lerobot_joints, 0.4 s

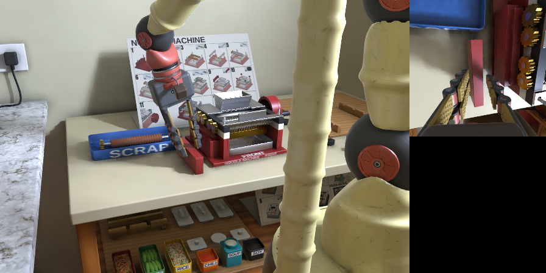R joints -31 4 30 100 -16 54 37, 464 191 59, 1 -26 -97, 9 -96 26, 33. Torso joints 120. Camera -359 430 432, 87 -30 -38, -32 -95 0
{"j1.pos": -31.4, "j2.pos": 4.0, "j3.pos": 29.8, "j4.pos": 100.3, "j5.pos": -16.4, "j6.pos": 54.2, "j7.pos": 37.0, "grip.pos": 25, "t1.pos": 120.0}

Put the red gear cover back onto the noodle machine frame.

{"j1.pos": -31.4, "j2.pos": 4.1, "j3.pos": 29.8, "j4.pos": 100.2, "j5.pos": -16.4, "j6.pos": 54.2, "j7.pos": 37.0, "grip.pos": 12, "t1.pos": 120.0}
